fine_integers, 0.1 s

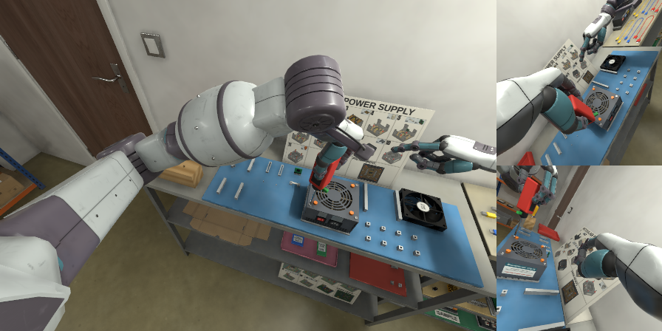R 665 -355 1045, 23 41 -88, 44 76 48, 0, tips 44 96 117, 40 136 149, 7 50 80. L 518 -83 1129, 1 2 -100, -81 59 1, 36, tips 21 -28 153, 30 -85 154, 5 -85 155. Base. Head 14 48. Camera 140 19 1517, 64 17 -75, 25 -97 0
66519,-35518,104509,7558,28352,7189,0,4418,9616,11729,4032,13638,14922,737,4979,7993,51815,-8254,112896,-14213,27813,238,3583,2127,-2832,15307,2952,-8459,15429,528,-8451,15450,0,0,0,2503,8428

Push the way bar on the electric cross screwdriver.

66507,-35491,104538,7556,28350,7186,0,4417,9607,11728,4037,13599,14994,737,4980,7982,51809,-8252,112139,-14238,27755,278,2104,2267,-5745,14504,2929,-6668,14930,585,-7289,15004,1,-12,2,2503,8428
